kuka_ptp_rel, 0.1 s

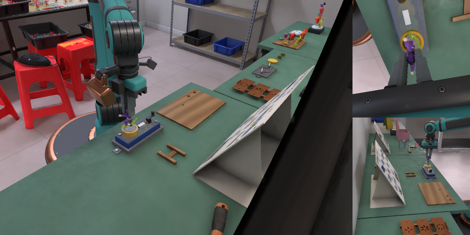R joints 50 -15 120 0 75 58, 338 -328 126, 0 0 -100, 95 -31 0, 14. Camera 668 -917 570, -24 79 -57, 94 33 6

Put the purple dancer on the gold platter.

GRIP(0.0)
